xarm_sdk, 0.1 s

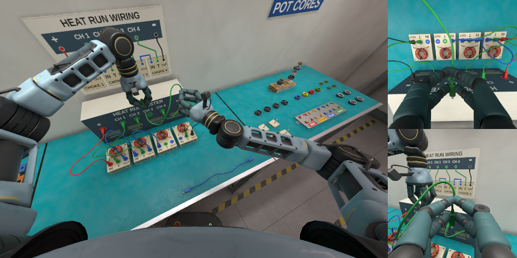R 514 40 319, 75 66 3, 66 -75 2, 0, tips 19 -2 131, 19 7 132, -19 11 130, -19 -11 130. L 535 211 264, -2 -1 -100, -38 93 0, 0, tips 18 1 130, 19 -7 132, -19 -11 130, -19 11 130. Base. Head 0 53. Camera 128 -1 629, 60 0 -80, 0 -100 0
right.set_servo_cartesian([513.8, 39.6, 318.6, 35.5, -87.7, -174.4])
right.set_gripper_position(0)
right.move_thumb(18.6, -1.7, 130.6)
right.move_index(18.6, 6.6, 132.4)
right.move_middle(-18.6, 10.8, 130.1)
right.move_ring(-18.6, -10.8, 130.2)
left.set_servo_cartesian([534.7, 211.4, 264.4, -179.9, -1.0, -157.7])
left.set_gripper_position(0)
left.move_thumb(18.1, 0.9, 130.0)
left.move_index(18.6, -7.3, 131.8)
left.move_middle(-18.6, -10.5, 130.3)
left.move_ring(-18.6, 11.1, 130.3)
base.move(0.0, 0.0, 0.0)
head.move(-0.1, 52.7)

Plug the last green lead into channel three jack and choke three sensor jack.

right.set_servo_cartesian([514.7, 40.2, 318.2, 37.1, -87.8, -175.9])
right.move_thumb(18.6, 35.2, 97.5)
right.move_index(18.6, -42.4, 74.4)
right.move_middle(-18.6, -36.2, 81.4)
right.move_ring(-18.6, 36.7, 81.3)
left.set_servo_cartesian([535.5, 211.9, 263.9, -179.8, -1.1, -157.7])
left.move_thumb(18.3, -34.3, 97.6)
left.move_index(18.6, 41.9, 76.7)
left.move_middle(-18.6, 36.4, 81.7)
left.move_ring(-18.6, -36.4, 81.8)
base.move(-1.8, -1.0, -0.8)
